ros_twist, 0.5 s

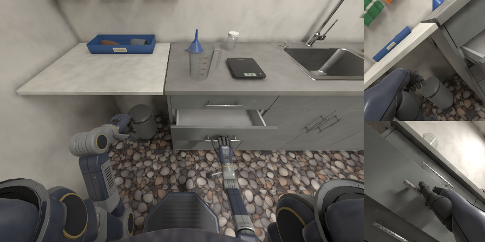R 457 -222 -7, 86 0 -50, 50 0 86, 0, tips 64 96 80, 23 81 105, 5 84 111, -13 79 106, -33 105 101. L 428 239 191, 26 0 -97, -97 0 -26, 70, tips 15 -4 124, 21 -89 125, 4 -89 125, -12 -90 122, -27 -88 109. Base. Head 0 52. Camera 107 0 664, 62 0 -79, 0 -100 0

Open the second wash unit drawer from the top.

right_twist: {linear: {x: -0.095, y: 0.001, z: -0.001}, angular: {x: 0.00, y: 0.00, z: 0.00}}
right_gripper: {position: 0.000}
right_thumb: {thumb_x: 0.000, thumb_y: 0.000, thumb_z: 0.000}
right_index: {index_x: 0.000, index_y: 0.000, index_z: 0.000}
right_middle: {middle_x: 0.000, middle_y: 0.000, middle_z: 0.000}
right_ring: {ring_x: 0.000, ring_y: 0.000, ring_z: 0.000}
right_little: {little_x: 0.000, little_y: 0.000, little_z: 0.000}
left_twist: {linear: {x: 0.000, y: 0.000, z: 0.000}, angular: {x: 0.00, y: 0.00, z: 0.00}}
left_gripper: {position: 0.070}
left_thumb: {thumb_x: 0.000, thumb_y: 0.000, thumb_z: 0.000}
left_index: {index_x: 0.000, index_y: 0.000, index_z: 0.000}
left_middle: {middle_x: 0.000, middle_y: 0.000, middle_z: 0.000}
left_ring: {ring_x: 0.000, ring_y: 0.000, ring_z: 0.000}
left_little: {little_x: 0.000, little_y: 0.000, little_z: 0.000}
cmd_vel: {linear: {x: 0.000, y: 0.000}, angular: {z: 0.000}}
head: {pan: 0.00, tilt: 0.00}
